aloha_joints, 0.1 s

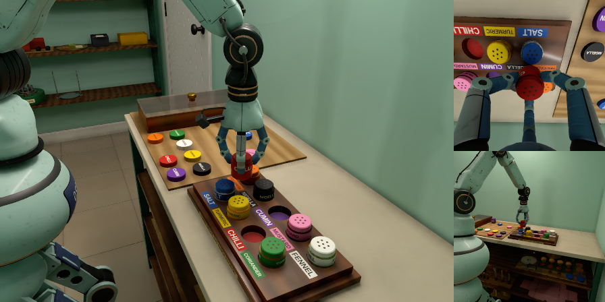R joints 23 27 107 5 38 -89, 430 -187 118, 1 0 -100, 47 88 1, 41, tips 0 -27 146, 25 14 146, -26 14 146. Torso joints 281. Base. Camera 136 -768 494, 36 81 -47, 91 -40 0
[0.400, 0.476, 1.866, 0.092, 0.671, -1.547, 0.29, 0.000, -0.027, 0.146, 0.025, 0.014, 0.146, -0.026, 0.014, 0.146, 0.281, 0.000, 0.000, 0.000]

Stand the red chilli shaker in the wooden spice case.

[0.508, 0.504, 1.823, 0.093, 0.696, -1.640, 0.18, 0.000, -0.008, 0.137, 0.000, -0.001, 0.132, 0.000, 0.001, 0.133, 0.281, 0.000, 0.000, 0.000]
